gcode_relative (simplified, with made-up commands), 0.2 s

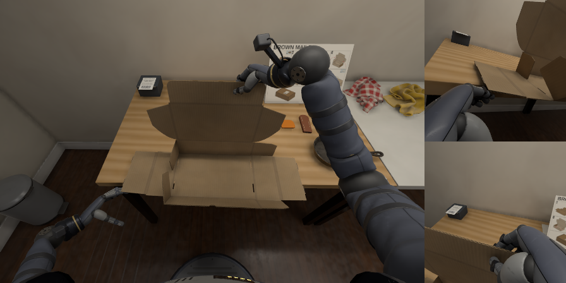R 577 -72 1122, 3 57 -82, 100 -4 1, 0, tips 18 52 117, 21 63 125, 4 63 124, -13 62 122, -27 63 110. L 358 341 756, 11 -85 -51, -98 0 -21, 96, tips 15 13 123, 21 -106 124, 4 -107 125, -12 -106 121, -28 -104 102. Base. Head 0 52. Camera 125 0 1464, 62 0 -79, 0 -100 0

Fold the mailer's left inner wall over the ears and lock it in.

T2 G91 G1 X0.0 Y-1.9 Z29.8 A3.4 B-0.5 C0.0 S96.0
T2 M100 (index) -0.2 0.0 1.0
